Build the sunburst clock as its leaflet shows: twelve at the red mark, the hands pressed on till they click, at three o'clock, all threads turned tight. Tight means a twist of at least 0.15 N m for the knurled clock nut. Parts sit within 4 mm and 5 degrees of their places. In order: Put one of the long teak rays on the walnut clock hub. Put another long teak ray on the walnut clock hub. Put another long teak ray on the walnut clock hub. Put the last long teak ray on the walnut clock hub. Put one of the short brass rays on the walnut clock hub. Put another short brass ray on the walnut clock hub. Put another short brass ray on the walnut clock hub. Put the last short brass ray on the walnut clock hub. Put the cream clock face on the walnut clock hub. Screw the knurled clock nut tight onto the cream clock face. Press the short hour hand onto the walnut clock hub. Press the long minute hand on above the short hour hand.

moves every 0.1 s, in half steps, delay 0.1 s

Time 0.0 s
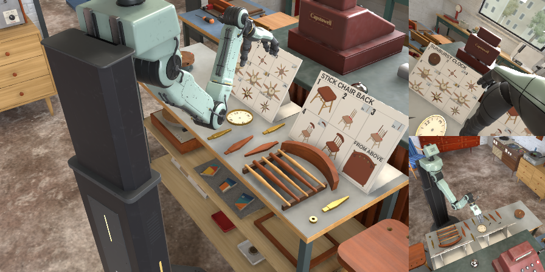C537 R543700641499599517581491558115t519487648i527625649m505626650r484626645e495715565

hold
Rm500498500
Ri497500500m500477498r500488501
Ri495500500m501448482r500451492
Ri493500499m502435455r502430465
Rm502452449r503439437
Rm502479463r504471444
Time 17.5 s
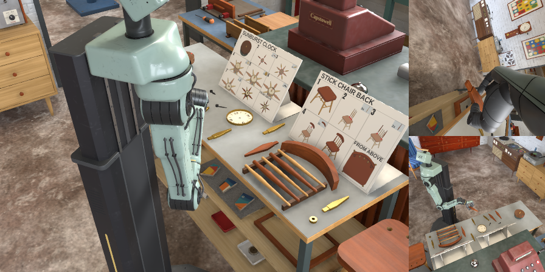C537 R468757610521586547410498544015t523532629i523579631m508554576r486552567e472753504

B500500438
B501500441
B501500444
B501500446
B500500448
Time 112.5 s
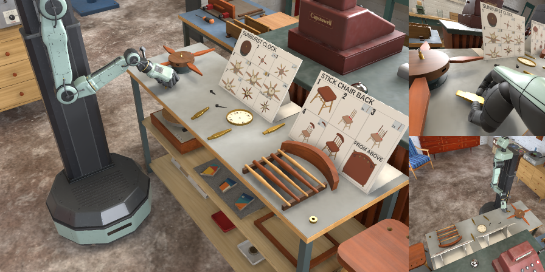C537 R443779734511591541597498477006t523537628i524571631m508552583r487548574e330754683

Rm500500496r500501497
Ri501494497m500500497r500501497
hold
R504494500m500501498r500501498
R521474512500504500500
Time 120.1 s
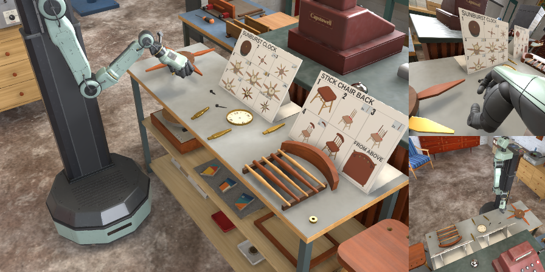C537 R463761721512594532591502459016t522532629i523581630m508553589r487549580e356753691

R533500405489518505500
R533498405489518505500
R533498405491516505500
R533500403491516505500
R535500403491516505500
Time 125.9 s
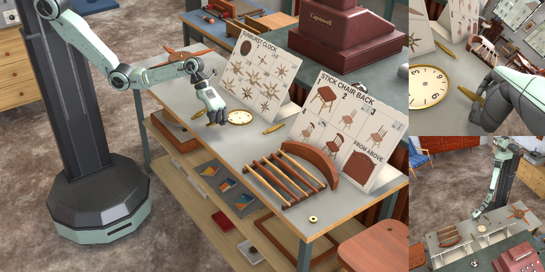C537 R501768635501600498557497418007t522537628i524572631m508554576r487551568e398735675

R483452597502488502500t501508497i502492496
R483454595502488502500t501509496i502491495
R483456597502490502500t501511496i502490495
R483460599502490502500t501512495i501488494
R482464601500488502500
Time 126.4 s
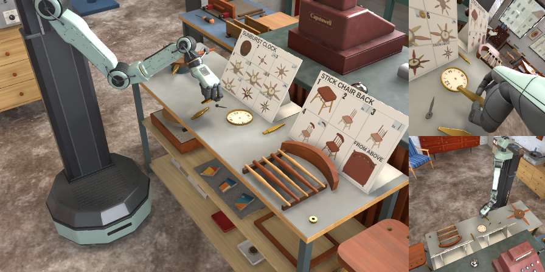C537 R496756661501600498565498424007t522537628i524572631m508554576r487551567e395738685

R482470601500488502500t502513495i502487494
R482474601502488500500
R482478603502488500500
R482484605502488502500
R482488605502488502500
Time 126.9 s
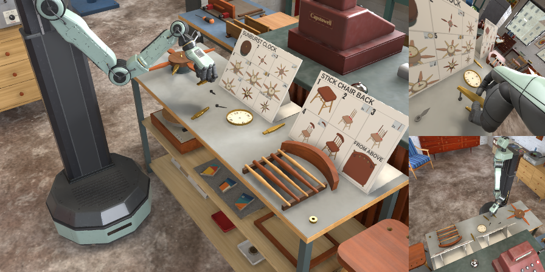C537 R491750686502600498572497431007t522537629i524572631m508554576r487551567e393739693

R482492605500488502500
R480496604500488502500
R482498607502488500500
R482500607502488500500
R482500605502488500500
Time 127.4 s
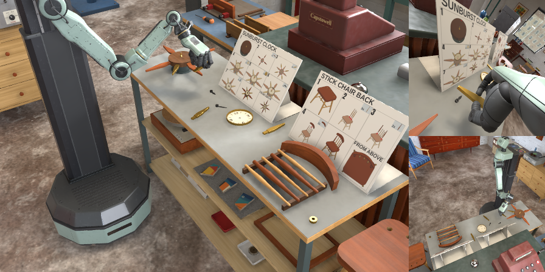C537 R486748715502600498580498439007t522537629i524572631m508554576r487551567e391738705

R482500605502488500500
R482500607500488500500
R480500604500488500500
R480504604502488502500
R482508605502488502500
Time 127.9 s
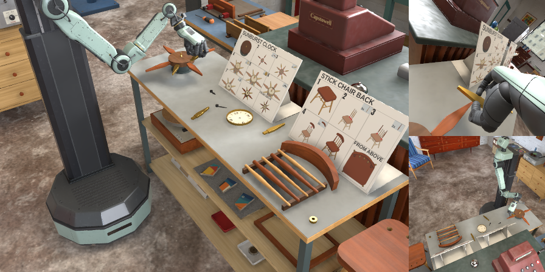C537 R480749744502600498586497449007t522537629i524572631m508554576r487551567e388736717

R482510605502486500500
R480512602502488498500
R480514602502488500500
R482518603502488500500
R482522603502488500500
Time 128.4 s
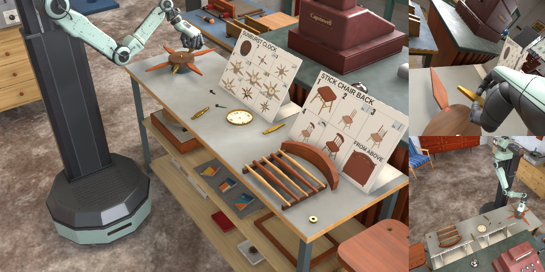C537 R474753776501600498592498460006t522538629i524572631m508554576r487551567e387731731

R482524603500488500500
R482524603500488498500
R480524600502488498500
R481526592502488500500
R485526581502490500500
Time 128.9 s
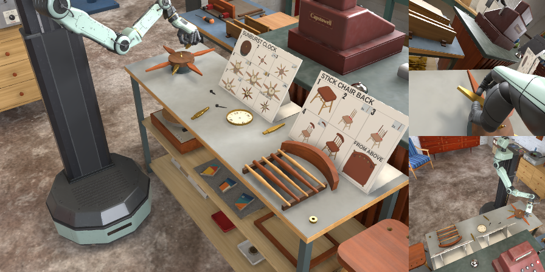C537 R469759801501600498595498469006t522538629i524572631m508554576r487551567e385725742

R488530551502494498500
R492532521502496498500
R494530497
R497524490t501511495i502489493
R499516490502500500500t501507497i501492495m500500499
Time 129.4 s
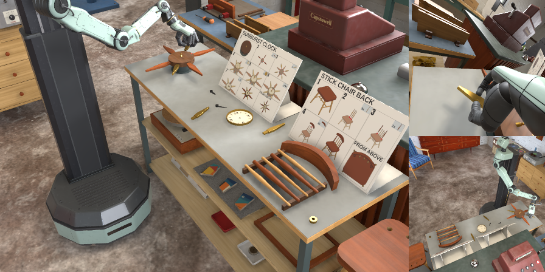C537 R466767810502600498596498474006t522537629i524572631m508554576r487551567e384721747

R499508494t501505498i501493496
hold
hold
hold
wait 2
R500498498500498500500
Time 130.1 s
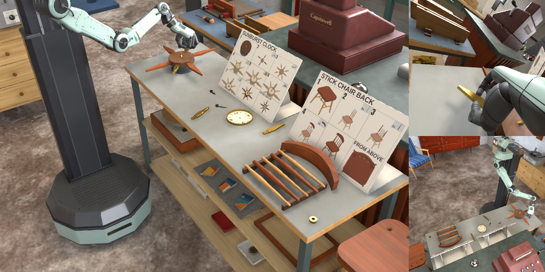C537 R466769809502600499596498474007t523537629i524572631m508554575r487551567e383723745

R499498494500496500500
R499500492
R499500494500498500500
R498500496
R498500496
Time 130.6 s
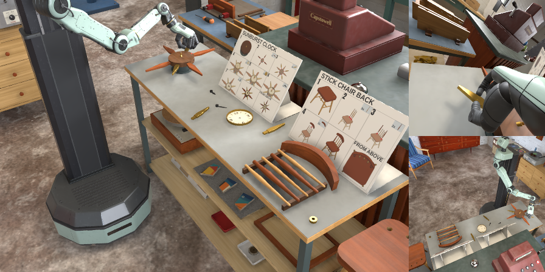C537 R466769808502600499597498476007t523537629i524572631m508554575r487551567e383725744

R498500496
R498500496
R498500496
R498500496
R499498494
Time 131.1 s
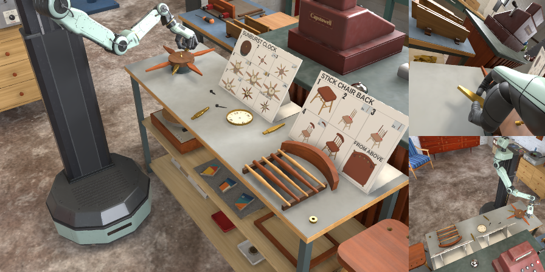C537 R466769806502600499597498476007t523537629i524572631m508554575r487551567e382726743

R497498492
R497500492
R497500490
R497500490
R497500490
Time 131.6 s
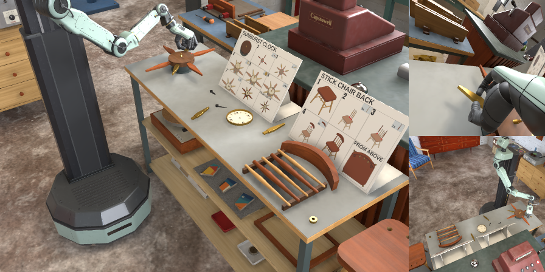C537 R465769804502600499597498476007t523537629i524572631m508554575r487551567e382727741

R497500490
R497498490
R497500492
R497500492
hold
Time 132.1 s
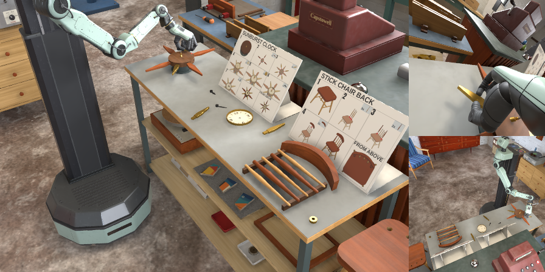C537 R465769802502600499597498476007t523537629i524572631m508554575r487551567e381729739

Rt499507498i501492496
R498500496t499508497i502491495
Rt499510496i502490494
R500498500t500511496i502489494
R500500500t500512495i502488493
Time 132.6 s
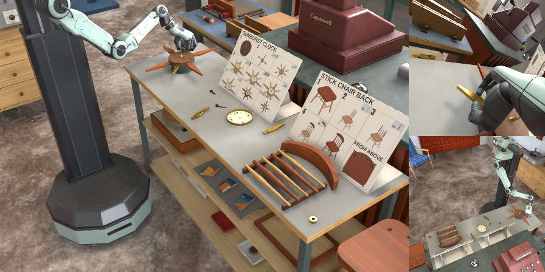C537 R465769802502600499597498476007t523537629i524572631m508554575r487551567e381729739

hold
hold
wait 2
Rt500509496i502491495
Rt500503499i501497499
Rt500499500i500501500
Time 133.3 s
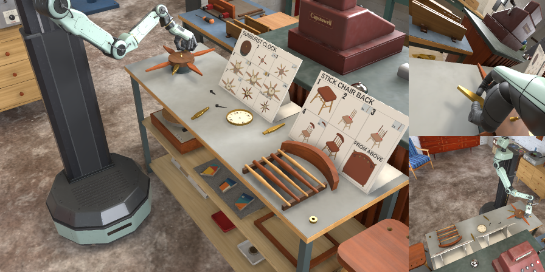C537 R465769802502600499597498476007t522537629i524572631m508554575r487551567e381729739

hold
Rt500499500
Rt500499500i500501500
Rt500496500i500503499
Rt500492501i499509499m500499504r500499504
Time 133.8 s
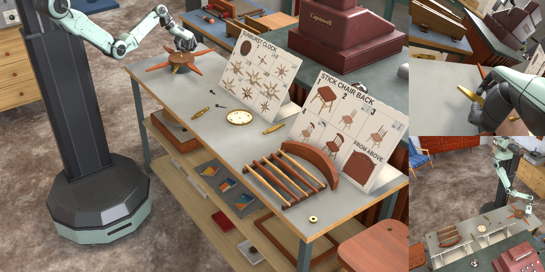C537 R465769801502600499597498476010t523535629i524574631m508554575r487551567e381729739

Rt500495500i499507500m500499507r500498506
Rt500499499m500500507r500499508
Rt500502499m500500507r500499507
Rm500500507r500499506
Rt500501500m500499506r500499504
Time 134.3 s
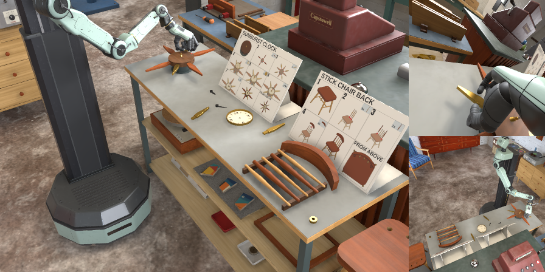C537 R465769801502600499597498476017t523531629i523581631m508553584r487549576e381729739

hold
hold
R503472494m500500501r500500501
R506446485500502500500
R519444458496506502500
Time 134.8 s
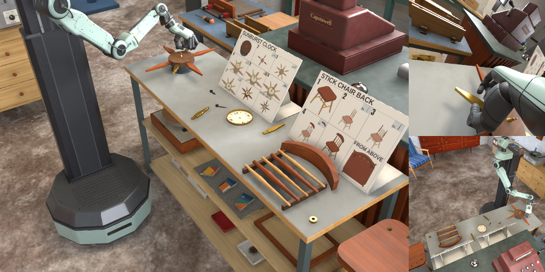C537 R465763800502600499597498475016t523531629i523581631m508552589r487549580e381729739

R532456431491508505500
R540464416489508507500
R543466408489510505500
R541470406489510505500
R537478408489510507500
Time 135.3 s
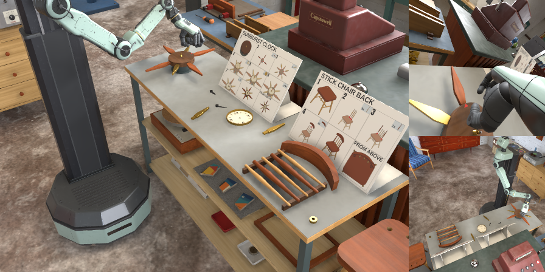C537 R476753777497600491595500468016t523531629i523581631m508552590r487549580e389728734

R533488407489510507500
R529498405489510505500
R523508402489510505500
R517518401489510505500
R515526401487510505500
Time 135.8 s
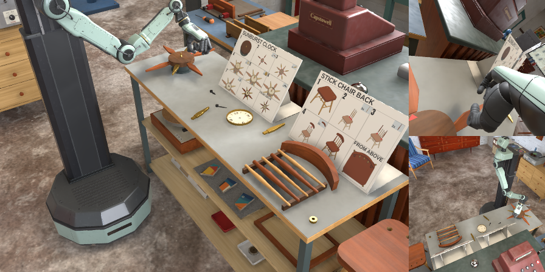C537 R483753750490598482591502459016t523531629i523581631m508552590r487549580e394730724

R513532401487510505500
R513534401489510505500
R512536399489510505500
R510532398489510505500
R508532398489510505500
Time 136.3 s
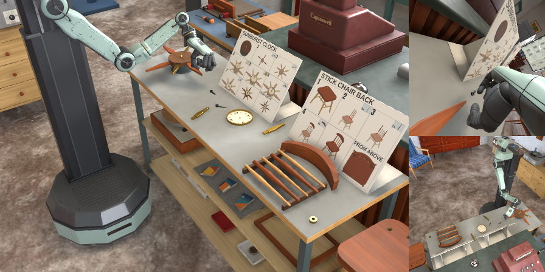C537 R486762725484595475587501451016t523531629i523581631m508552590r487549580e394733716

R505528400489510505500
R502526398489510505500
R498522397489510505500
R494516397489510505500
R490512396489508505500
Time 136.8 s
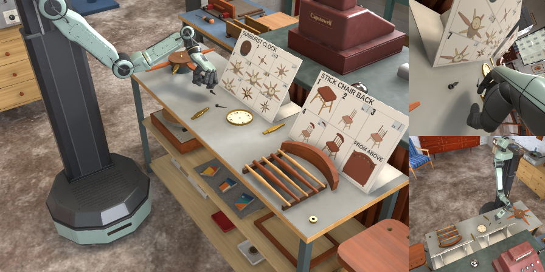C537 R487769696476592468582501443016t523531629i523581631m508552590r487549580e394736705

R486512396489508505500
R484508395490510503500
R483506399490510503500
R486508416491508505500
R489504436492504503500
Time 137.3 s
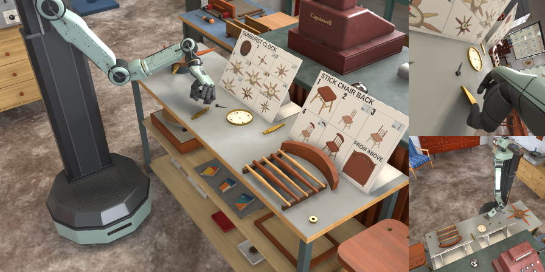C537 R483771668469587462576499436016t523531629i523581631m508552590r487549580e392739695

R494502461494502501500
R496502483
R498500496
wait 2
R500500500
hold
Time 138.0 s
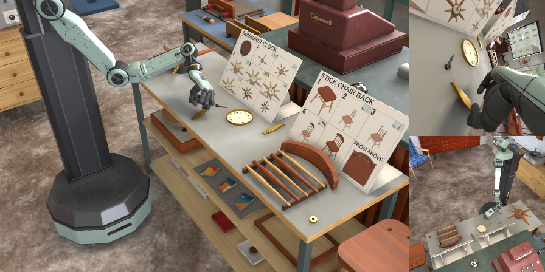C537 R482772661468586460576498435016t523531629i523581631m508552590r487549580e391740692

hold
R502516502500502500500
R504534504
R504536504
R502530504
R500526502500500500500
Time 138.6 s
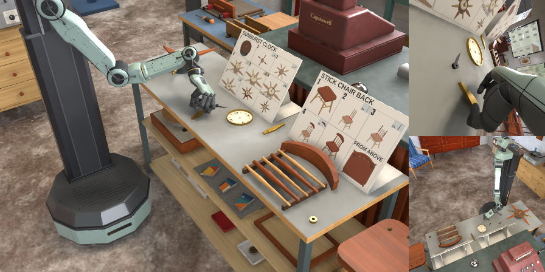C537 R482778661467586460575498434016t523531629i523581631m508552590r487549580e391740692

R500522500
R500512500
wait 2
Rt500501500i500498500
Rt500505500i500495500
hold
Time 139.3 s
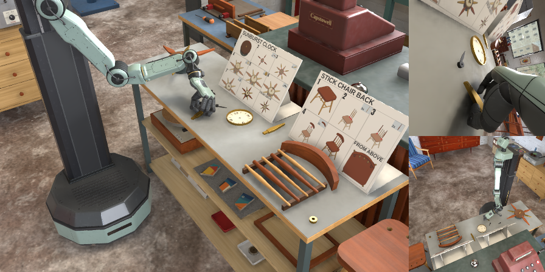C537 R482781662467586460575498434016t522532628i523581630m508552590r487549580e391740692

Ri500495500
R498504500i500495500
Rt500501500
Rt500502500i500495500
Rt500503500i500495500
Rt500499500i500500501
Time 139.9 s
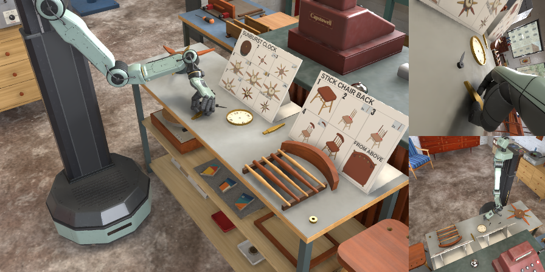C537 R482781662468586460575498434007t522537629i524574631m508552590r487549580e391740692

Rt501503498i501496498m500500498r500500498
Rt501508496i501492496m500500496r500500496
Rt501512495i502489495
R498502500t501511495m500500496r500500496
R498494500t501512495i502488495m500500496r500500497
R498482500m500500496r500500497
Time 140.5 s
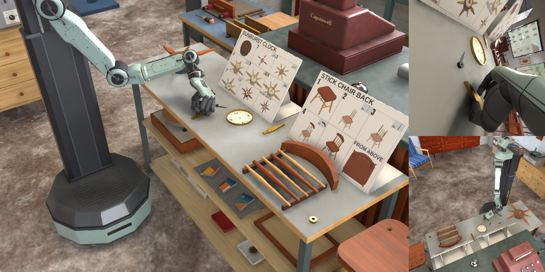C537 R482781662468586460575498434006t522538628i524573630m508552585r487549576e391740692

R500468500t501508497i502491496m500500496r500500497
R500462500t501505498i501495497m500500496r500501497
R500472500m500500496r500501497
Rm500500497r500501497
Rt500505498m500501497r500501497
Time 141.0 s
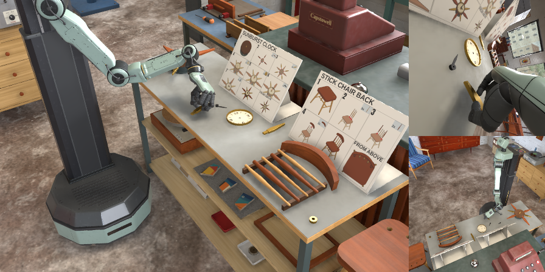C537 R482774662467586460575498434006t523537629i524573630m508552578r487550570e392740692

hold
R499500506500498500500
R496496536500486500500m500501499r500501499
R490492569500472500500
R486492585500464500500
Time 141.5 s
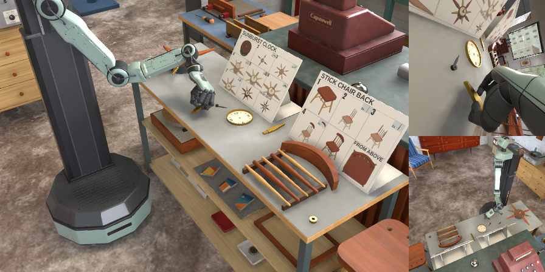C537 R482774667470586458580498440007t522537629i524573630m508554576r487551568e388742695

R486492585500464500500t500506497i501494497
R486492583500464502500t500507497i501493497
R486490583500464502500t501508496i502492496
R484488583502466500500t501510496i502490496
R480486582502466500500t501511496i502489495
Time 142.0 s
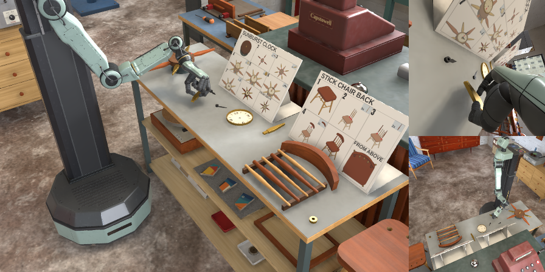C537 R478771690486585450596498471007t522538628i524573630m508554575r487551567e377746699

R475482580500464500500t501512495i502488494
R473478577500464500500
R471476577502464500500t501513494i502487493
R469474575502466500500
R465472575502466502500
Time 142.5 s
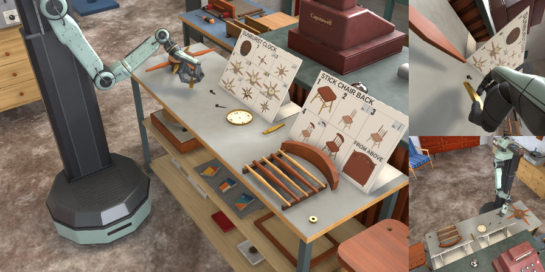C537 R472765712504585448600498505007t522538629i524573631m508554575r487551567e368749701

R463470574500464502500
R463470574500464500500
R463468574502466500500
R464468572502466502500
R462470572500464502500
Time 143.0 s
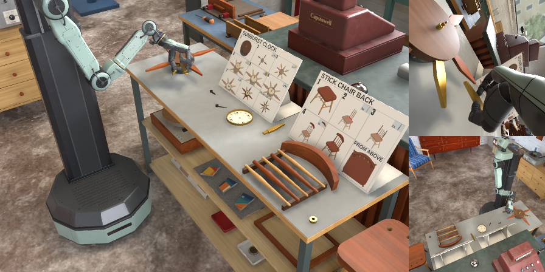C537 R463757730520585452594498534007t522537629i524573631m508554575r487551567e363750703

R462474572500464502500
R460478572502464502500
R456486569502466502500
R452494569502466500500
R450502567502464500500
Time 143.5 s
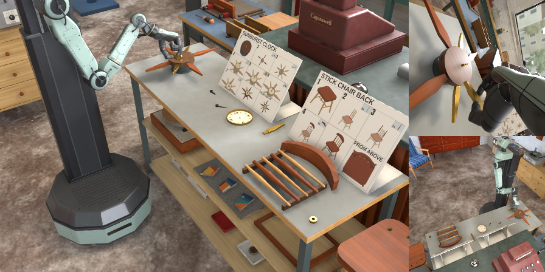C537 R451751752536585462575498566007t522537629i524573631m508554575r487551567e359751705

R448508567502464502500
R444516566500464502500
R442522566500464500500
R440526564502464500500
R441530562502464502500
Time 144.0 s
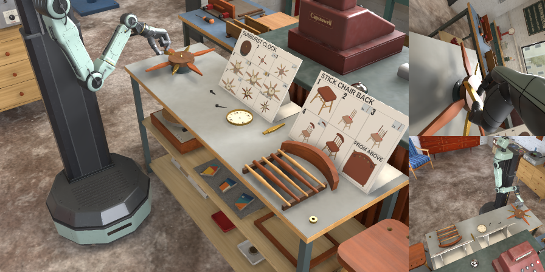C537 R436754771547585476548499588007t522537629i524573631m508554575r487551567e352752702

R447532556502468502500
R458534548502472502500
R478536532502480502500
R496534516502490500500
R508530503502496500500
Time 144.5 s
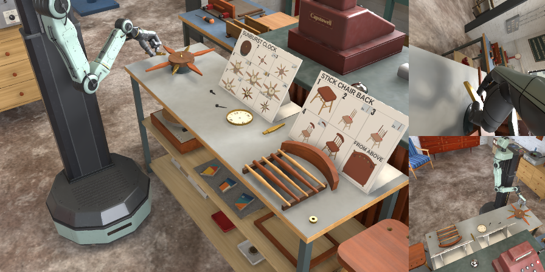C537 R426763784551585488525499597007t522537629i524573631m508554575r487551567e348753699

R510524497t501511495i502489494
R508514497t501508497i502492496
R504506498t501506498i501493497
R502502500
hold
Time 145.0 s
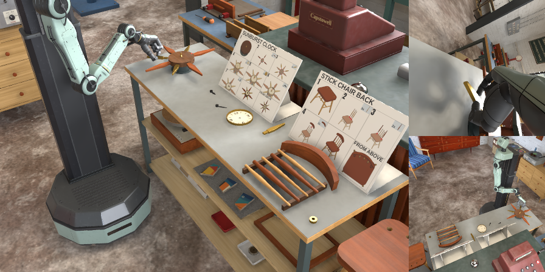C537 R427768784551586489524498597007t522537629i524573631m508554575r487551567e348753698

hold
hold
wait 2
R504498500498498500500
R506498499
R506500499
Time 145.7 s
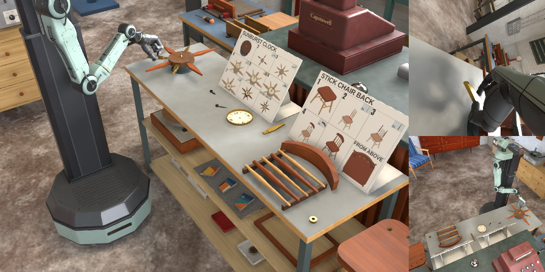C537 R428768784551585489523499597007t522537629i524573631m508554575r487551567e348753699

R504502498
R504500498
R504500498
R504500498
R504500498
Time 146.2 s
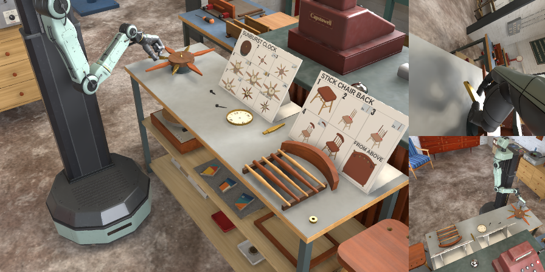C537 R429768784551585489523499597007t522537629i524573631m508554575r487551567e349753699

R504500498
R506500499
R508500497
R508500497
R508498497
